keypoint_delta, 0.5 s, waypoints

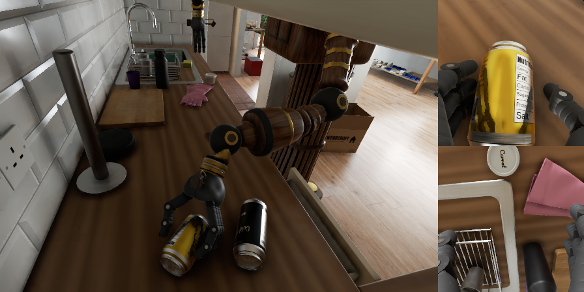R -102 260 1332, 0 100 0, 23 0 -97, 126, tips 0 -75 145, 23 74 147, 0 74 147, -23 74 147. L -44 428 268, -34 62 -71, -90 0 43, 79, tips 0 48 145, 23 -46 146, 0 -49 147, -23 -47 147. Camera 1374, 4 57 82, 100 -7 0

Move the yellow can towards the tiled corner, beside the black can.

R501500499499500501500500501 L502499499505500498497500502t500501500i500499500m500501500r500499500
